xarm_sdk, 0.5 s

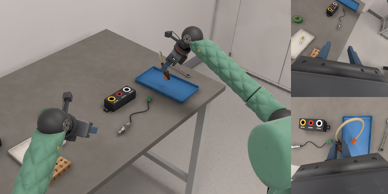R 825 -767 990, 50 12 -86, 20 -98 -2, 16. L 759 -170 1088, 12 -75 -65, -98 -21 6, 55. Camera 43 617 2000, 43 -68 -59, -83 -56 5
right.set_servo_cartesian([825.3, -767.0, 990.4, -178.7, -30.9, 10.8])
right.set_gripper_position(122)
left.set_servo_cartesian([758.7, -170.4, 1087.9, 174.7, -49.4, -74.0])
left.set_gripper_position(423)

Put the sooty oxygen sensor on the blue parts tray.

right.set_servo_cartesian([791.0, -804.3, 941.3, -180.0, -22.0, 7.4])
right.set_gripper_position(99)
left.set_servo_cartesian([780.8, -280.3, 1031.6, 178.3, -37.0, -79.8])
